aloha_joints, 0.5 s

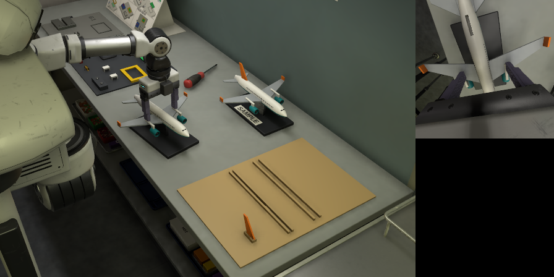R joints -92 105 94 101 77 83 -107, 620 338 89, 0 1 -100, 99 16 0, 90. Torso joints 639. Base. Camera 110 -750 907, 42 67 -61, 85 -52 0
[-1.612, 1.825, 1.645, 1.769, 1.342, 1.453, -1.864, 0.82, 0.639, 0.000, 0.000, 0.000]

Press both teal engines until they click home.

[-1.609, 1.846, 1.600, 1.817, 1.312, 1.482, -1.755, 0.45, 0.639, 0.000, 0.000, 0.000]
